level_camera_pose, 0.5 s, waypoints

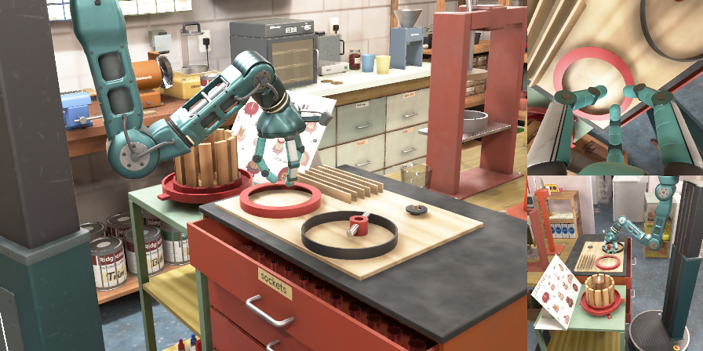R 29 392 1169, 5 100 3, -63 5 -77, 29, tips 0 -23 152, 20 11 152, -20 11 152. Base. Camera 481, -1 32 95, 100 4 0
R507598542505600503437505423029t500500500i500500500m500500500 B500500500

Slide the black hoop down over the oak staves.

R532604510501600501412501452029
